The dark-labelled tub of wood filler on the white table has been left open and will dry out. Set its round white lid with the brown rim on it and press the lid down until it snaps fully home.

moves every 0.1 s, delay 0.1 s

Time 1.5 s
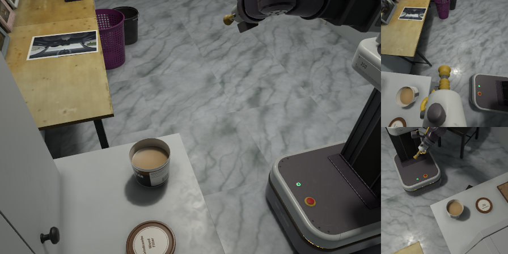C544 R524582432465561571585488552040e563560408

hold
R497500493
R492501482499499500500
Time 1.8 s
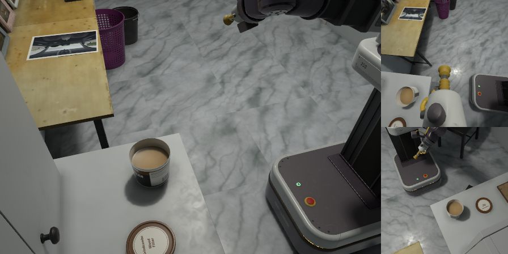C544 R524582432465561571585488552040e563560408

R485502468495497500500
R480505459490494500500
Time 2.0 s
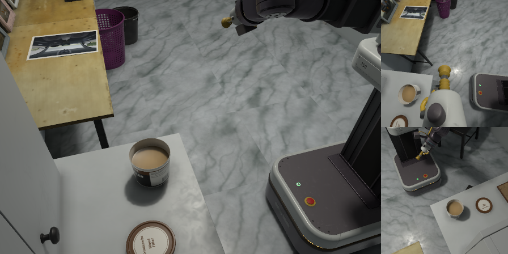C544 R522583427464562570584489553040e561559406

R479506456486492500500
R481508460484490501500
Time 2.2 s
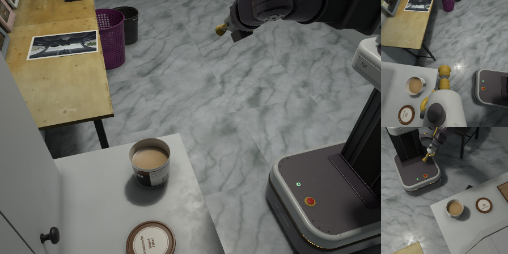C544 R518584418461567563582493557040e558558401

R484508466483490501500
R486509470483489501500
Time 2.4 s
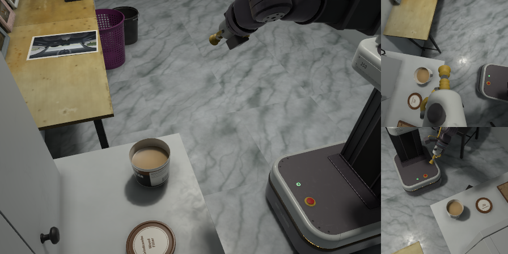C544 R514585410457573553578501563040e556557397

R487509472482489500500
R488509475483489500500
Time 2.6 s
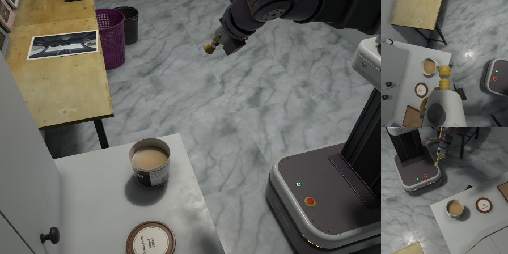C544 R511587404453578540573509568040e555556397

R488509475482490500500
R488510475483490501500
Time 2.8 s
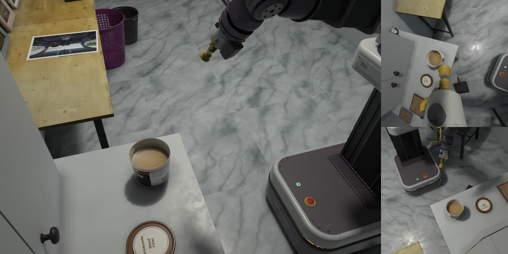C544 R509589399450583526567517572040e554556398

R488511475483489501500
R487512474483489500500
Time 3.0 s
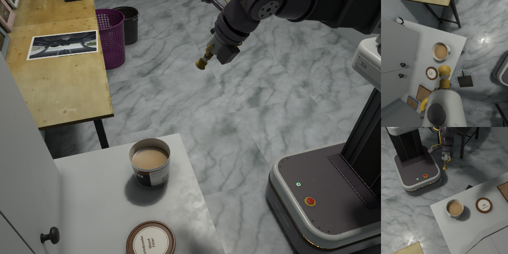C544 R506591394448585513562527574040e552556399

R486514471482489500500
R484518467482490500500
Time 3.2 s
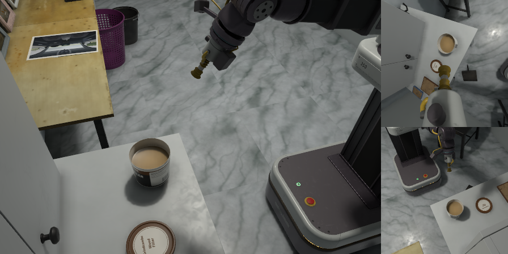C544 R503594388448585498556536574040e551558400

R482523462485491500500
R480526457488492500500
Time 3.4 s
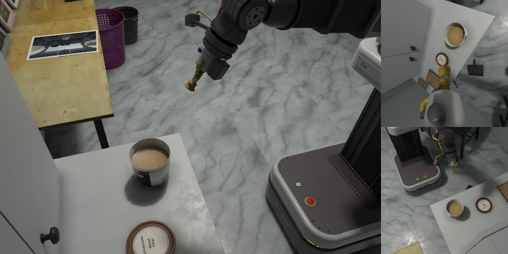C544 R500598381448584484551545573040e547561401

R479531455492494500500
R479533456495497500500
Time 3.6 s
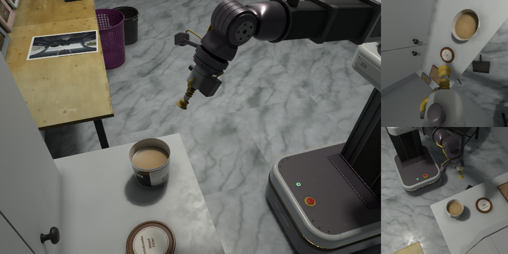C544 R496603372450583475547551572040e543566397

R479536457499499498500
R481537459502499493500
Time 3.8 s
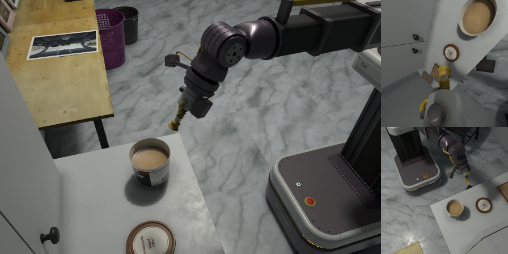C544 R491610363450582472546552572040e538572391

R482539463505499489500
R483540465508499485500
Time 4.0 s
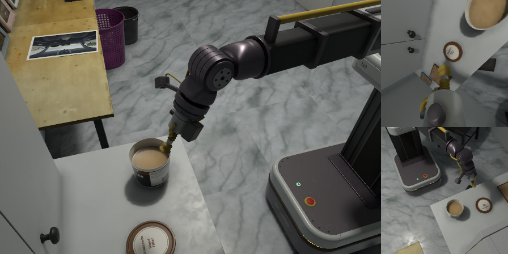C544 R487618355455586474549548573040e532578383

R485539468509500483500
R487539473510500483500
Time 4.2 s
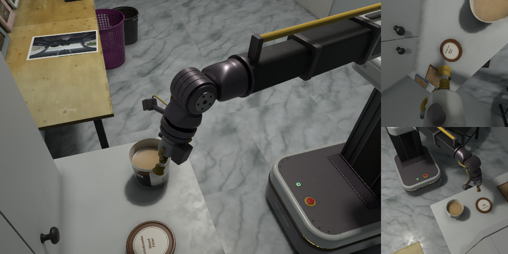C544 R484627348465591479553538576040e524583374

R489540476510500483500
R490544478511500483500
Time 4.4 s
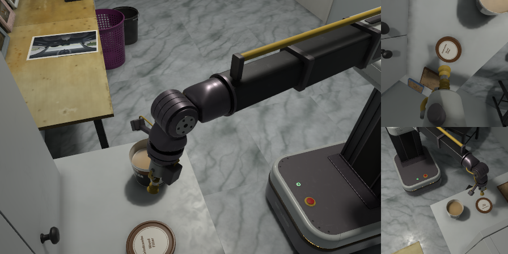C544 R481635343476596485557526578040e515587365

R490546480510500484500
R492546485509500487500
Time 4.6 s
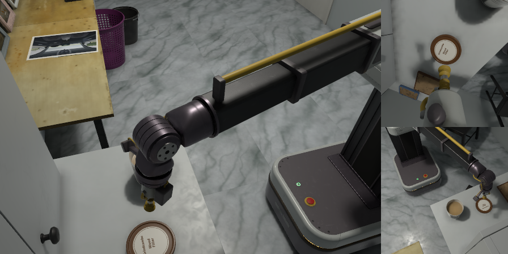C544 R479644338488599493559513579040e507594357

R495539489506500491500
R498528494503500495500
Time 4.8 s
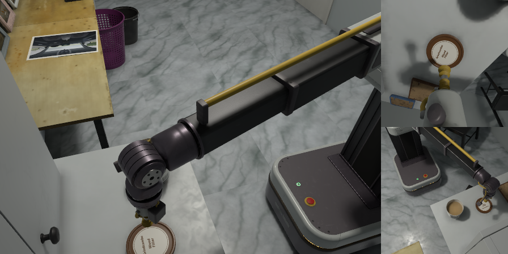C544 R477654335497600499560503580040e501602351

R499517498
R500509499
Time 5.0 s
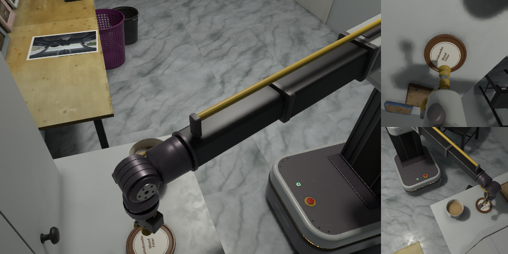C544 R477659334500600500560500580040e498608348

hold
R500500500
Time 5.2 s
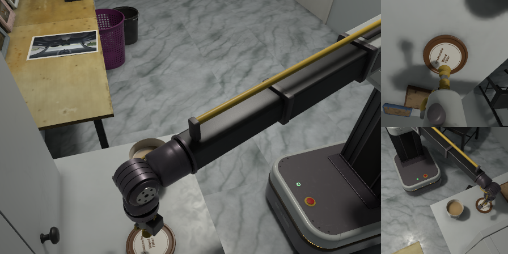C544 R477660334500600500560500580040e498610348

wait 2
R500501500500500500460
R500510500
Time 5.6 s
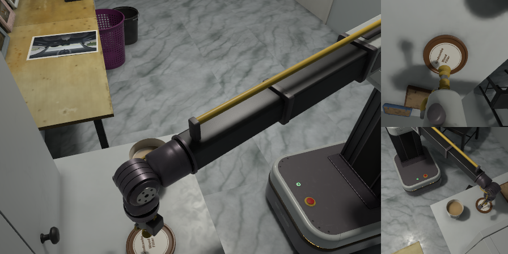C544 R477660334500600500560500580040e498610348

R501520500
R501525500
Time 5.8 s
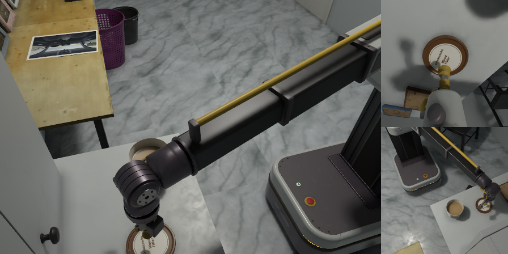C544 R477663334500600500560500580000e498611348

R501524500
R500518500
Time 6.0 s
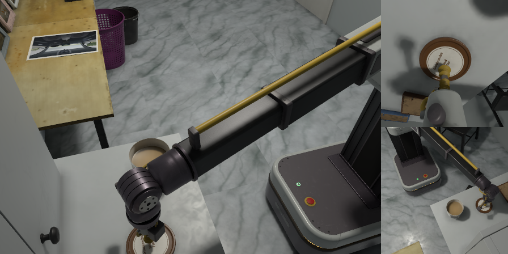C544 R477668334500600500560500580000e498616348

R500512500
R500508500
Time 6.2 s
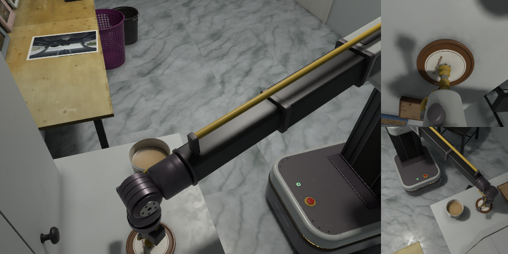C544 R477671334500600500560500580000e498619348

R500505500
hold
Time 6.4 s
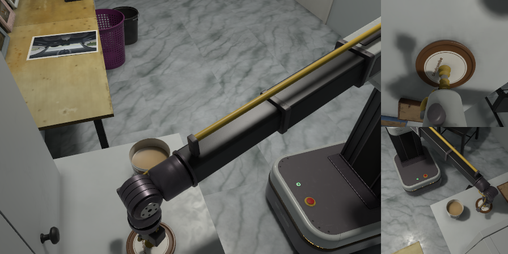C544 R477672334500600500560500580000e498621348

R500504500
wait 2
R500495501
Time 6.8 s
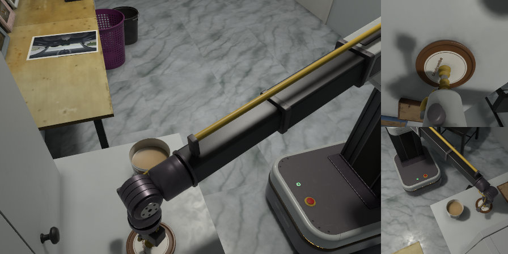C544 R477672334499600500560500580000e498621348

R500484503
R500469508
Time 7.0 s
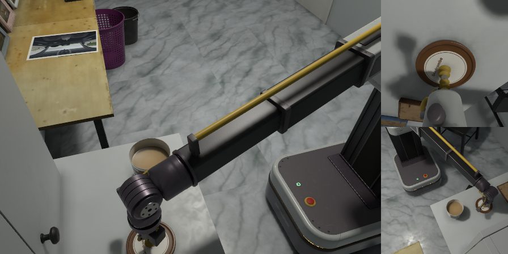C544 R477671334500600500560500580000e498620348

R499460514
R498456523
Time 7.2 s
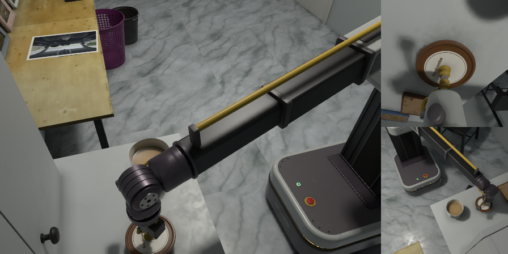C544 R477664336500600500560500580000e498615349

R498456531
R497461538
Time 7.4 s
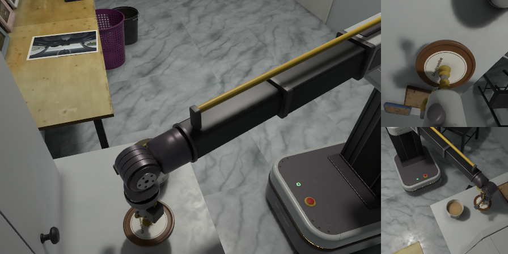C544 R477655341500600500560500580000e498607353

R497466543
R496471547
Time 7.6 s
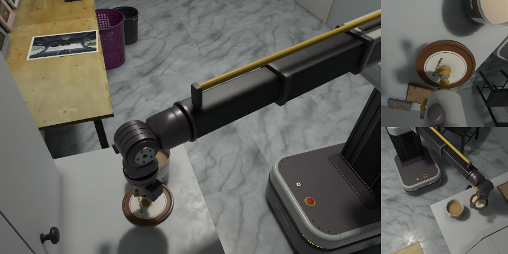C544 R476647349500600500560500580000e498600360

R496475549
R496481551
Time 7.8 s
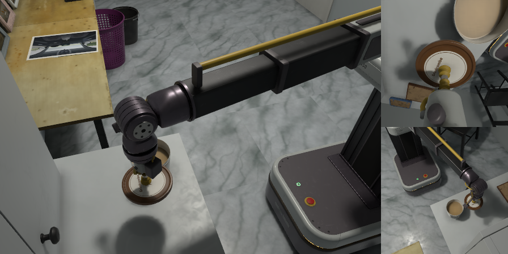C544 R475641359500600500560501580000e498594369

R496486553
R496492548
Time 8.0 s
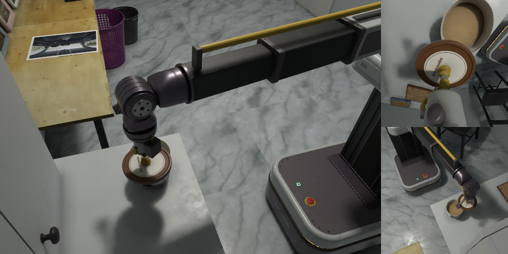C544 R475638370500600500560500580000e498590378

R497498542
R498504530
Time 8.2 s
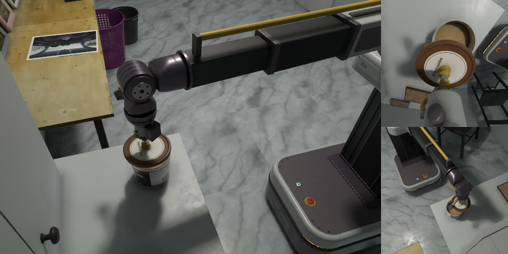C544 R474636379500600500560501580000e497589387

R499507518
R499507508
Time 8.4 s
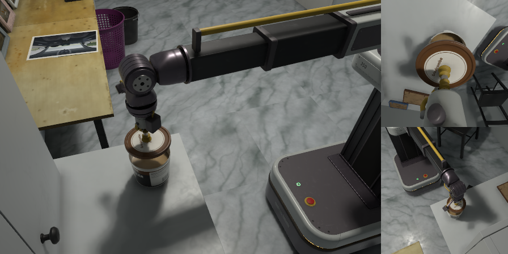C544 R474637385500600500560500580000e497589394

R499505502
hold
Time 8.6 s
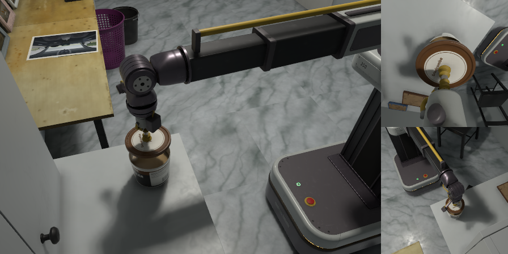C544 R474639386500600500560500580000e497591395

hold
hold
R501508500499500502500
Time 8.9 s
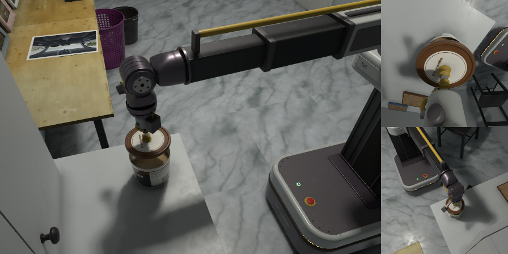C544 R474639386500600500560500580000e497591395

R502517500499500504500
R502522500499500504500
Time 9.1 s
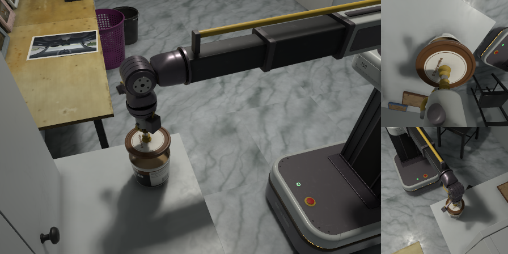C544 R474640386499600500560501580000e497592395

R501521500499500503500
R500516500
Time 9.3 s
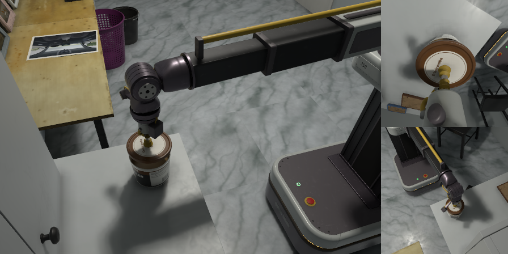C544 R474645386496600499560503580000e499596396

R500511500
R498506500
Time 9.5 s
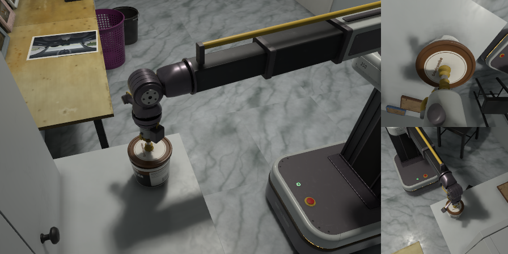C544 R474648386494600498560505580000e500599396

R497503499
R498503499501500497500
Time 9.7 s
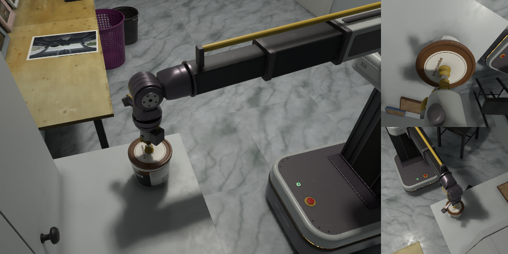C544 R474650386494600498560505580000e500601396

R499505500502500495500
R500508500502500495500
